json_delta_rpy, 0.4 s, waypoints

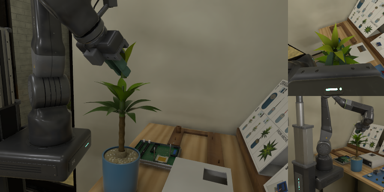R 342 -137 357, 40 66 -64, 86 -52 0, 15. Base. Camera 437 -665 407, -6 98 -21, 100 7 5

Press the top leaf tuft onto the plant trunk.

{"arm": {"position": {"x": -0.7, "y": -0.7, "z": -21.7}, "grip": 0.00}, "base": {"forward": 0.2, "left": 0.1, "turn_left": 0.0}}
